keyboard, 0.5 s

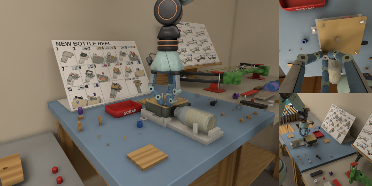R 80 165 519, 0 100 0, 100 0 3, 13, tips 0 -15 146, 13 8 146, -13 7 147. Base. Camera 243, 0 26 97, 100 1 0

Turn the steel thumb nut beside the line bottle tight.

> e2 x13 thumb 0 -3 1 index 3 1 1 middle -3 3 2
